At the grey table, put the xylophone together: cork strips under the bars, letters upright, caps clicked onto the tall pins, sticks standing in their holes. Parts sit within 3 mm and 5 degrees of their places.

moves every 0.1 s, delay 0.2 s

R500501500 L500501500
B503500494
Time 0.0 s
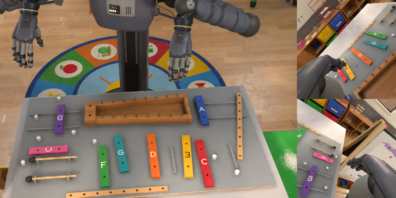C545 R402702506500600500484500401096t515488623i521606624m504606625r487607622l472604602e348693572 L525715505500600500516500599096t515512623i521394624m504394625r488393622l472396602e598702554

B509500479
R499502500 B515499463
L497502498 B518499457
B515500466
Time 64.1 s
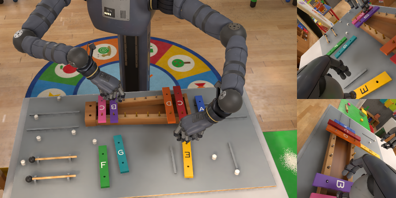C545 R466750502500600502597500474035t515521625i524571625m507571625r490541559l479539553e378719548 L538747450500600500600500500035t516478624i523428626m506428625r490460566l479461560e577693523

R495488512500542500500l500501503 L500522500
R494488512500542500500r500500502l500500502 L500520500
R494489512500541500500 L500516500
R495492511500538501500r500500502l501499501 L500513500
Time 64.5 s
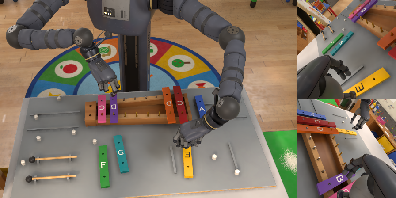C545 R464744508501600500565500424035t515522624i524572625m507571625r490541564l478540557e373716550 L538756450501600500600499500035t516478624i523428626m506428625r490460566l479461560e576697522

R497498508501530501500 L500511500e498498497
R498503506501521501500 L500511500e498500497
R498505503
R499503501500503500500
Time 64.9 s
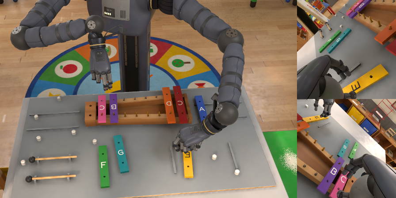C545 R461740512501600499517499401034t515522624i524572625m507571625r490540566l479539559e379715546 L538762450501600500600499500035t516478624i523428626m506428625r490460566l479461560e576698522

hold
hold
L500512500
L500521500
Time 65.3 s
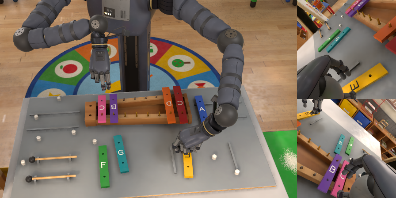C545 R461741513500600499508499400034t515522624i524572625m507571625r490541566l479539559e381716545 L538763450501600500600499500035t516478624i523428626m506428625r490460566l479461560e575699522

L500521500
L500514500
hold
hold
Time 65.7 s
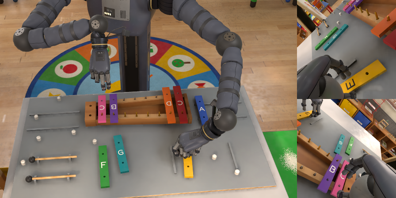C545 R461741513500600499508499400034t515522624i524572625m507571625r490541566l479539559e381716545 L538768450501600500600499500035t516478624i523428626m506428625r490460566l479461560e574702521

L500502500
Li501499500
Lt499496500i501505500m500503501
Lt499495500i500506500m500504501
Lt500495500m500504500
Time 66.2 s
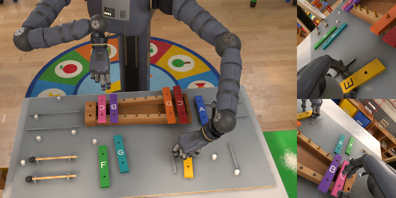C545 R461741513500600499508499400034t515522624i524572625m507571625r490541566l479539559e381716545 L538770450501600500600499500034t515478624i524429626m506428625r490460566l479461560e574702521

Lt500495500i500507500m500506500
Lt501496499i500504499m500503499
Lt501488497i499508498m500506498r500499498l500500498
Lt502480494i498511496m499509496r500500497
Lt502478493i498512496l500500497
L501500500t502478493i498513496m499511496r500500497
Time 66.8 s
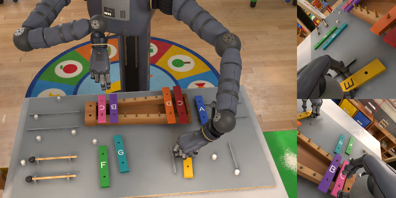C545 R461741513500600499508499400034t515522624i524572625m507571625r490541566l479539559e381716545 L538770450501600500600499500026t515474625i524433626m507433626r490460565l479461559e574702521

L501491500r500500497l501499498
L499478502l501499498
L494464511r500500497l501499498e516481510
L489457522500499500500e524476518
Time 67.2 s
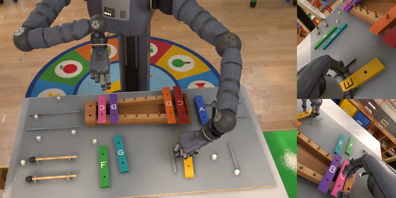C545 R461741513500600500508500400034t515522624i524572625m507571625r490541566l479539559e381716545 L538769450501600500600499500024t515473624i523433625m506433625r491460562l479460556e574702521

L483463536500498500500t501478493r499500497l500500498e530479526
L478474546501497501500
L475486552501497501500r499499498l500500498
L473494555500497501500
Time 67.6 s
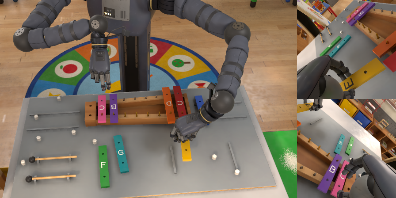C545 R461741513500600500508500400034t515522624i524572625m507571625r490541566l479539559e381716545 L535755456501600499600499501024t515473624i523433625m506433625r491460559l479459554e584694529

L473499556500498501500
L473501555501498501500r500498499l500499499
L474502553501497500500
L476504549500497500500
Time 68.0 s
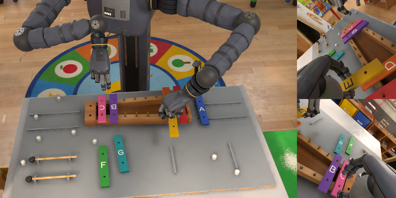C545 R461741513500600500508500400034t515522624i524572625m507571625r490541566l479539559e381716545 L523749481501600499600499506024t514473624i523433625m506433625r490459557l479459552e594692542

L482508537
L489510523501499501500
L495507510
L499504503
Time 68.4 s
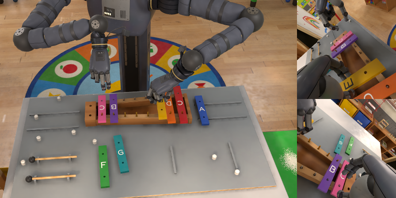C545 R461741513500600500508500400034t515522624i524572625m507571625r490541566l479539559e381716545 L513751501501600499600499509024t514473624i523433625m506433625r490458556l478458551e598693549

hold
hold
L499507500
L499513500499500500500
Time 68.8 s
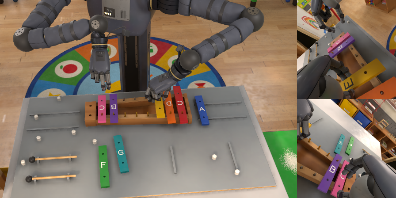C545 R461741513500600500508500400034t515522624i524572625m507571625r490541566l479539559e381716545 L512752504500600500599500510024t514473624i523433625m506433625r490458556l478458551e599693550

L499515500
L500514500
L500511500
L500509500
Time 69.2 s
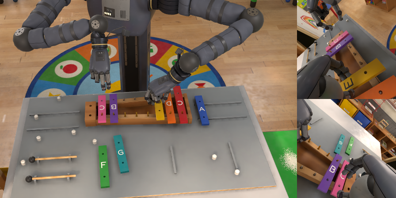C545 R461741513500600500508500400034t515522624i524572625m507571625r490541566l479539559e381716545 L512756504500600499599500510024t514473624i523433625m506433625r490458556l478458551e598694549

hold
hold
L500501500
hold
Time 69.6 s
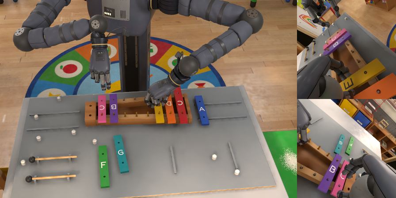C545 R461741513500600500508499400034t515522624i524572625m507571625r490541566l479539559e381716545 L512760504500600499599500510024t514473624i523433625m506433625r490458556l478458551e598695549

L500501501500500499500t501484496i499509498m500508498r500499500
Lt500494499i500503499m500503499
L500501500t500501500i500499500m500499500r500501500
Lt500502500i500498500m500498500r500501500
Lt500503500i500497500m500497500
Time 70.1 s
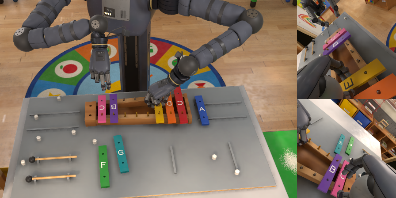C545 R461741513500600500508500400034t515522624i524572625m507571625r490541566l479539559e381716545 L512760504501600499600499510026t514474624i523433626m506433626r490457556l478458551e598695549

Lt500504500i500496500m500497500
Lt500504500
Lt500505500
Lt500505500
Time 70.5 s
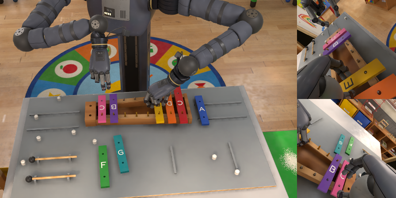C545 R461741513500600500508499400034t515522624i524572625m507571625r490541566l479539559e381716545 L511760504501600499599499510031t514475624i523429626m506429626r490458556l478458551e598695548

Lt500506500
L501499500
L501488500t500507501
L501476500
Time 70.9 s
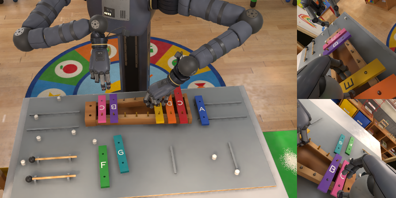C545 R461741513500600500508499400034t515522624i524572625m507571625r490541566l479539559e381716545 L511760504501600499600499510032t514476624i523428626m506428626r490458556l478458551e598695548

L500473501t500503501r500500502l500501501
L499478501t500498500r500500504
L499488500t501497500i500501500r500501503l501502505
L500497500t501497500r500501506l500500504
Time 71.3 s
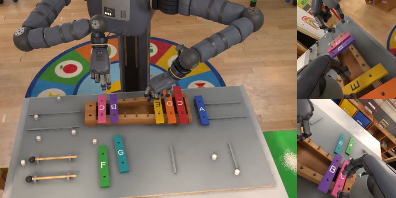C545 R461741513500600500508499400034t515522624i524572625m507571625r490541566l479539559e381716545 L512752504501600499599499510039t514482625i523428626m506428626r490458557l478459552e599694550

Ll500501503
Lr500500504l500500502
Lr500500502 B500500501
Lr500500502l500500502 B500500509
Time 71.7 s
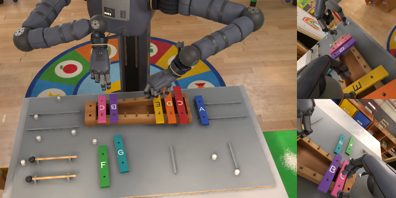C545 R461741513500600500508500400034t515522624i524572625m507571625r490541566l479539559e381716545 L512748504501600499599499510035t515479625i523428626m506428626r490460563l478460556e599693550

B500500525
R501501500 L501501500l500500502 B500500543
B500500557
R503501501 L502501501 B500500565
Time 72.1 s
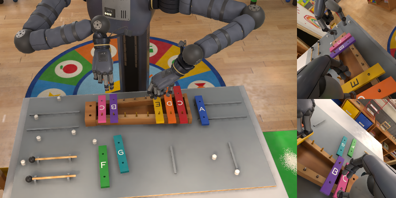C545 R465741512501600500512499401034t515522624i524572625m507571625r490541566l479539559e383716543 L516748505501600499599499515035t515478625i523429626m506428626r490460565l478460558e601693554

L501501501l501501501 B500500568
B500500565
B500500557
B500500545
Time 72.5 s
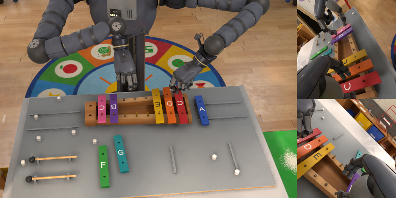C545 R487741513500600500531500405034t515522624i524572625m507571625r490541566l479539559e399716527 L538749516501600499594499533035t515478625i523429626m506428626r490460566l479461560e610693578

B500500529
R498501499 L499501499
R497501499 L498501498
hold
